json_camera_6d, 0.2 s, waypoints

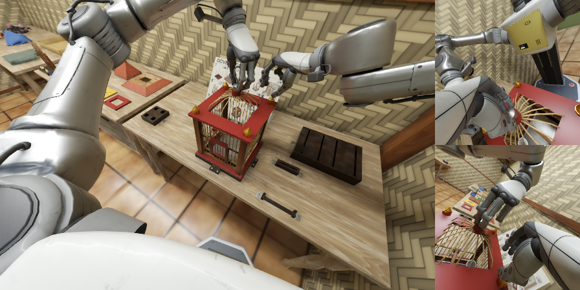R 174 -189 484, -18 38 91, -50 -83 25, 33, tips 14 26 134, 26 75 135, 7 75 135, -11 44 71. L 64 -196 467, 0 64 77, -51 -66 55, 21, tips 15 -32 134, 27 -69 136, 6 -68 136, -11 -46 60. Base. Camera 584, 0 -64 -77
{"right": {"position": [0.174, -0.189, 0.484], "rotation": [-0.849, 0.406, -0.337, -0.496, -0.832, 0.247], "gripper": 0.033, "thumb": [0.014, 0.026, 0.134], "index": [0.026, 0.075, 0.135], "middle": [0.007, 0.075, 0.135], "ring": [-0.011, 0.044, 0.071]}, "left": {"position": [0.064, -0.196, 0.467], "rotation": [-0.861, 0.390, -0.326, -0.508, -0.661, 0.553], "gripper": 0.021, "thumb": [0.015, -0.032, 0.134], "index": [0.027, -0.069, 0.136], "middle": [0.006, -0.068, 0.136], "ring": [-0.011, -0.046, 0.060]}, "base": [0.000, 0.000, 0.000]}

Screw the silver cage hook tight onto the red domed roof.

{"right": {"position": [0.174, -0.189, 0.484], "rotation": [-0.849, 0.407, -0.337, -0.497, -0.832, 0.248], "gripper": 0.033, "thumb": [0.015, 0.025, 0.134], "index": [0.026, 0.076, 0.135], "middle": [0.007, 0.076, 0.135], "ring": [-0.011, 0.044, 0.071]}, "left": {"position": [0.062, -0.196, 0.467], "rotation": [-0.395, 0.708, -0.585, -0.918, -0.303, 0.254], "gripper": 0.032, "thumb": [0.014, -0.027, 0.134], "index": [0.026, -0.074, 0.136], "middle": [0.006, -0.074, 0.136], "ring": [-0.011, -0.043, 0.068]}, "base": [0.000, 0.000, 0.000]}
